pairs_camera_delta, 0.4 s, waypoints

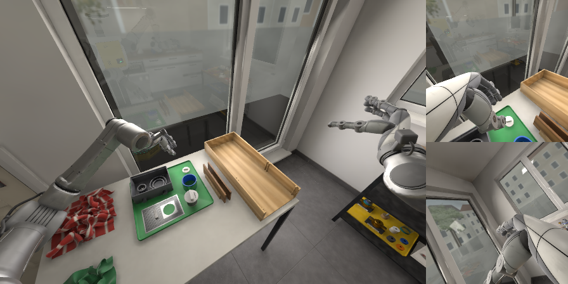R 394 -85 430, -29 -46 84, 87 -50 3, 104, tips 9 -10 133, 25 112 135, 7 113 135, -11 113 131. L -191 33 724, 44 60 67, 27 62 -74, 32, tips 15 -26 134, 26 -74 136, 6 -75 135, -10 -43 72. Base. Camera 721, 0 -77 -64

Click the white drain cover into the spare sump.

R: position x=+1 y=+0 z=+1 rotation rx=+0.1 ry=-0.1 rz=+0.0 | L: position x=+25 y=+49 z=+106 rotation rx=-6.1 ry=-12.3 rz=+16.6 grip=-7 thumb thumb_x=+0 thumb_y=-2 thumb_z=-1 index index_x=+0 index_y=+3 index_z=-1 middle middle_x=+0 middle_y=+3 middle_z=-1 ring ring_x=+0 ring_y=+0 ring_z=-1 | base forward=+0 left=+0 turn_left=+0.0
